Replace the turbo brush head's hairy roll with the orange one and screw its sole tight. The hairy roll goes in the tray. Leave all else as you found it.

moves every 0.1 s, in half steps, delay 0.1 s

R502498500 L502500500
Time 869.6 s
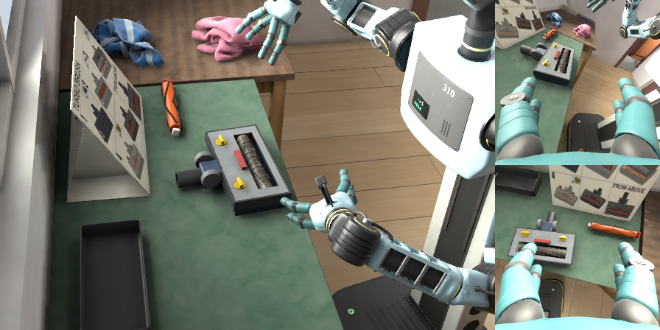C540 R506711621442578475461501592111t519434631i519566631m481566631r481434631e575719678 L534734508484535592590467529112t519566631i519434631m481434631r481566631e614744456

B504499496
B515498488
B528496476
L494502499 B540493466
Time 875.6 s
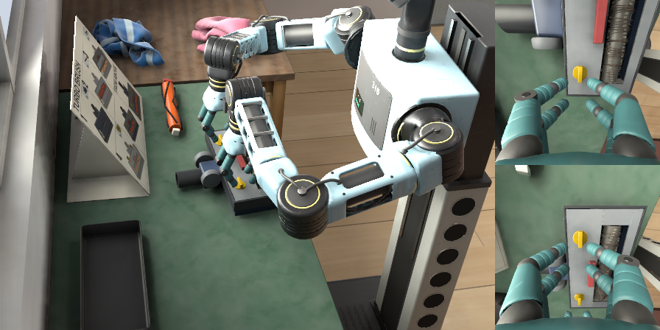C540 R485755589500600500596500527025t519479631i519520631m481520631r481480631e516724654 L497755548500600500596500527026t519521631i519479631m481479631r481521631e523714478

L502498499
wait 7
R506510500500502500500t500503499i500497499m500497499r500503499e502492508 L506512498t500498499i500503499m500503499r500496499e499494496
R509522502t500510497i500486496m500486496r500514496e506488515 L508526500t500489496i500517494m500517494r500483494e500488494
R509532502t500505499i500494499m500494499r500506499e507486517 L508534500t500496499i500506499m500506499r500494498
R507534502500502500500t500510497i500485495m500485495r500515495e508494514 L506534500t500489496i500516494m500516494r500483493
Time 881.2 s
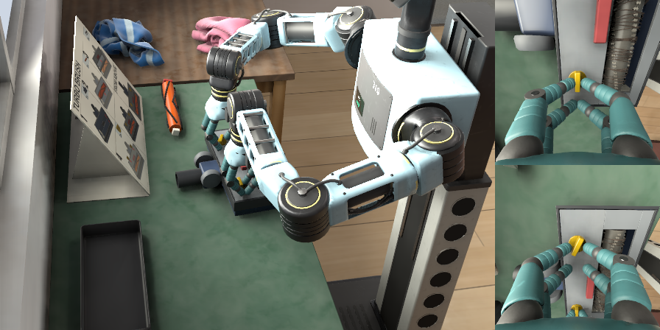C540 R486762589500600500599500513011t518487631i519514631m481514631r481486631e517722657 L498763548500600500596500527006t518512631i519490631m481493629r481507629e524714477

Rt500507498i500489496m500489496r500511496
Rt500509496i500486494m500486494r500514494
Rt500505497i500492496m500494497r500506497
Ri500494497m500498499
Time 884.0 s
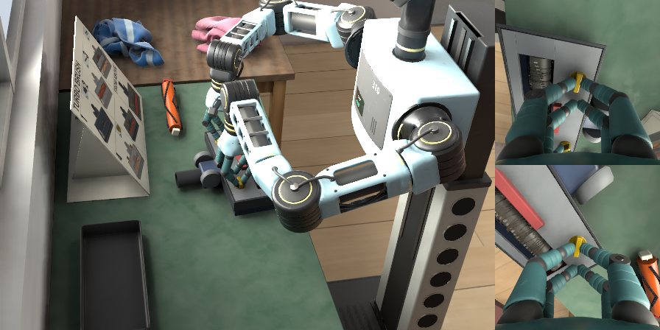C540 R487762599500600500405500531004t519489630i519510631m481507629r481494630e522715666 L494763558500600500410500457005t518511630i519490630m481493630r481507630e522719487

R512476492500576500500t500493500i500506499m500507500r500492500 L513478501500576500500t500507500i500493500m500492500r500508500
R517476487500610500500i500507500m500508501r500492501 L521476500500610500500t500505501i500493500m500491501r500509501
R518482482500634500500i500505500m500507501r500493501 L524482497500632500500i500495500
R515490479502644499500t500499501m500505502r500495502 L525490493500644500500m500495501r500505501
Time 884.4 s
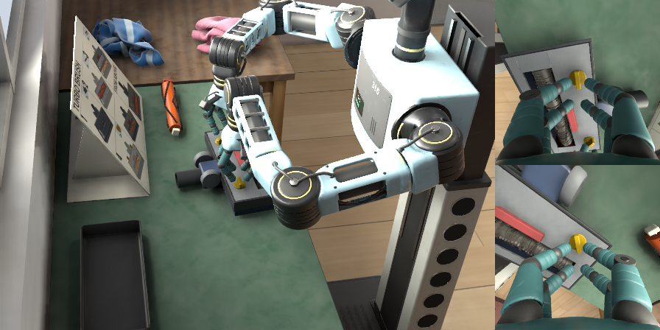C540 R489759597500600500437500577018t519483630i519517630m481514630r481486630e522715665 L497759558500600500401500511019t518518631i519483631m481485630r481515630e521715486

R510496476502648499500r500497501 L521496488500648500500
R506498476502650499500t500500501m500502501r500498501 L520498484500648500500
R501500475501650502500 L517498481500648500500
R495500476501648502500m500501500r500499500 L514498477500648500500
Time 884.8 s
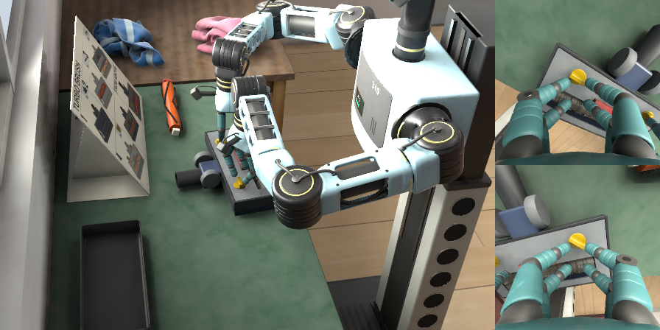C540 R490758594500600500507500600019t519482631i519518631m481517631r481483631e520717663 L500759556500600500435500576020t518518631i519482631m481483631r481517631e521713484

R492502477500648500500e483508478 L510502476500650500500
R486504481500648500500e486510479 L503506474500650500500
R483510484500650500500 L497512476500650500500
R481518491502650499500 L493518477499648498500
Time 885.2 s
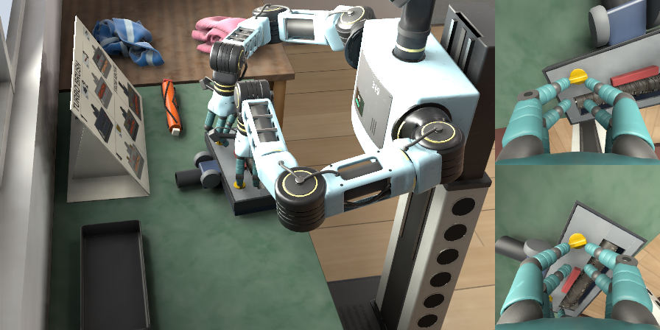C540 R488759590500600500581500559020t519482631i519518631m481518631r481482631e518719660 L501760552500600500517500598020t518518631i519482631m481482631r481518631e522711479

R482520495502638499500t500506500i500496501m500495500r500505500 L491520482499638498500t500495500i500504501m500504501r500496501
R483516499502620501500 L489516484500620500500
R489510499501586502500t500506500m500495500r500505500 L491508490500588500500t500495500m500505500r500496500
R494504500501550502500t500504500i500495500m500495500r500505500 Lt500495500i500505500m500506500r500494500
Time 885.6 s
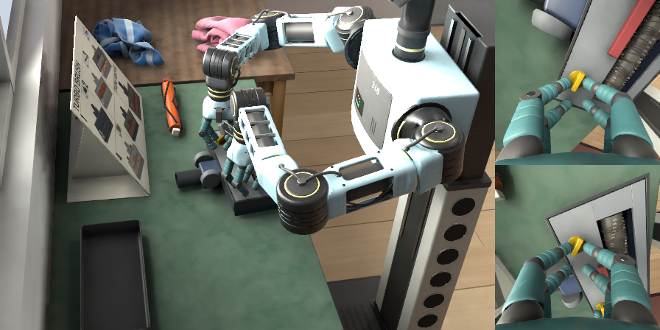C540 R484762590500600500598500479011t519488631i519515631m481514631r481486631e517722657 L499763549500600500585500553012t518513631i519485631m481486632r481514631e523709477

Rt500502499i500498499m500498499r500501499 L499500496500520500500t500495498i500508497m500508497r500492497
Rt500507497i500491497m500492497r500508497 Lt500485492i500523488m500523488r500477488
Rt500506497i500493497 Lt500476486i500535477m500533477r500468478
Li500534478m500527481r500473481
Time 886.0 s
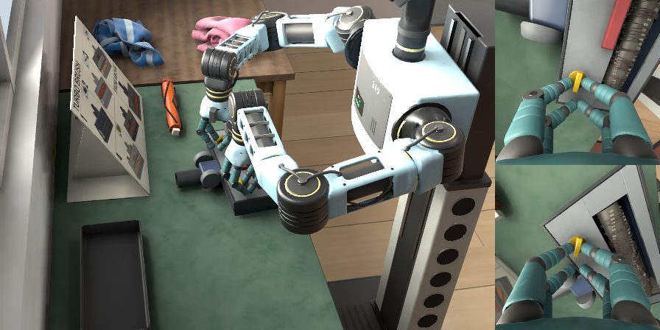C540 R484762590500600500595500470006t518489631i519511631m481508629r481492629e517722657 L499763549500600500589500545010t519513631i519487631m481495628r481505628e523709476

R506500498500496500500 L504500499500496500500t500475486i500535477m500527481r500473481
R508500498500476500500r500502499 L506500500500472500500t500474485i500536475m500528480r500472480
R512500497500452500500 L509500504500444500500
R516500498499422498500 L513500509500408500500e500518508
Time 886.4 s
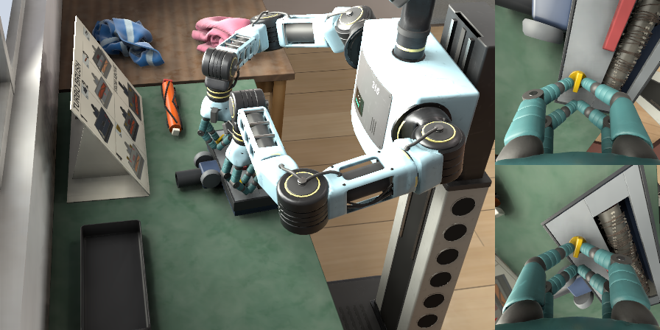C540 R484762590500600500598501481006t518488631i519511630m481507629r481493629e517722657 L499763549500600500582500557010t519513631i519487631m481495628r481505628e523709477

R518500499499400498500 L514500513500384500500
R521500502499388498500 L513500517500368500500
R520500505499382498500 L510500520500364500500
R519498509500380500500 L506500521500362500500
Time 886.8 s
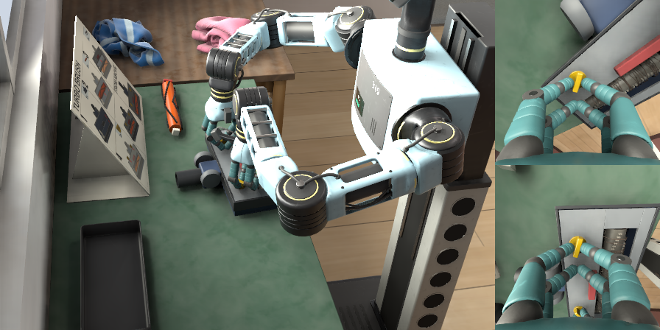C540 R487762590500600500591500541007t519488631i519511630m481507629r481493629e518721658 L501763552500600500525500597010t518513631i519487631m481495628r481505628e523712479

R518500512500380500500 L502500520500362500500
R516500514499380498500 L495500520500360500500
R513498515499382498500t500506498i500493497m500496498r500503498 L493500519501360502500
R509498518499382498500t500507498i500491497m500495498r500505498 L488500516501360502500
